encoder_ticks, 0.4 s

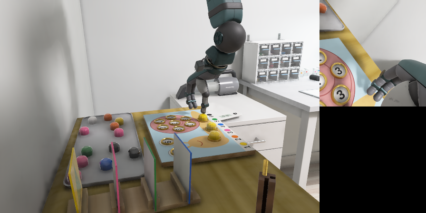R joints 60 84 115 -55 0, 263 -317 848, 0 0 -100, 50 -86 0, 42, tips 15 18 124, 21 75 125, 4 76 126. Torso joints 920. Camera 323 413 1085, 7 -95 -30, -100 -7 -4
2727,2998,3355,1421,2050,42,15,18,124,21,75,125,4,76,126,920

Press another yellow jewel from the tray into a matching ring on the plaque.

2708,2977,3373,1409,2051,42,15,18,124,21,75,125,4,75,126,919
